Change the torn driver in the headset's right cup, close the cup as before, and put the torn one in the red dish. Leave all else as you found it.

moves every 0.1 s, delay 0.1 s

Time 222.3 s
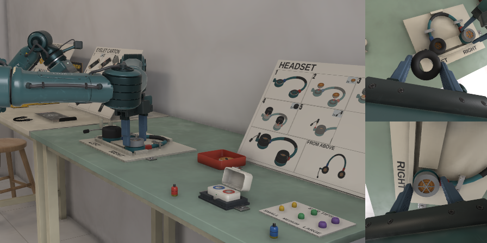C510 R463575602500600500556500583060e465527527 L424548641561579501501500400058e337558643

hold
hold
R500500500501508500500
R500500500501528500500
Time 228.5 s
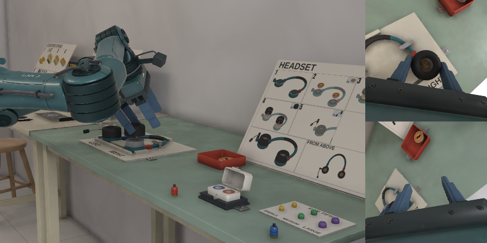C510 R482549556543584533502536407064e460523465 L466566601559580488480500402058e367555620

hold
L500500501
Re500494499 L500502501
L500506501
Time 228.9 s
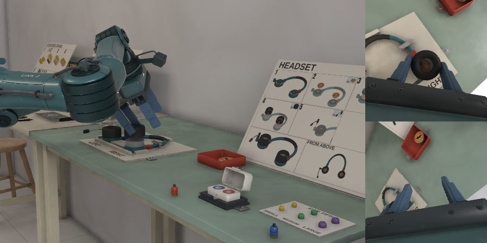C510 R482549556543584533502535406064e460522465 L466566601559580488480500402058e366555620

L500509500
L501512500
L500511500
L500509500
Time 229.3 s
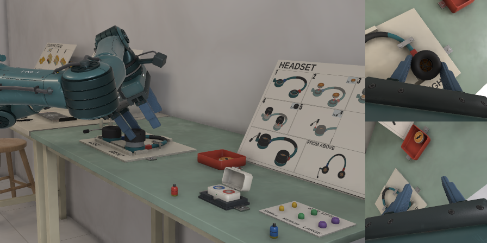C510 R482550556543584532501535406064e460521465 L466571601559580488480500402058e365557619

L500507500
hold
hold
hold
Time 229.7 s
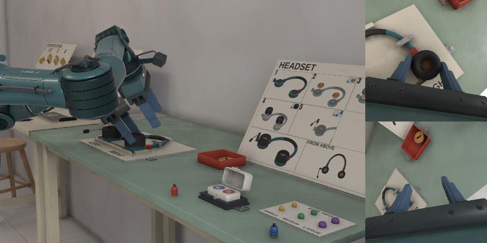C510 R482550556543584533501535406064e460521465 L466572601559580488480500402058e365557619

L500501500
L500503500
L500505500
L500507500
L500509500
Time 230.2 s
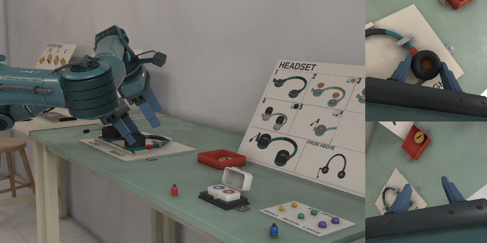C510 R482549556543584533501535407064e460521465 L466573601560579488480500402058e364558619

L500511500
L500514501
L500516500
R501501500 L500518500
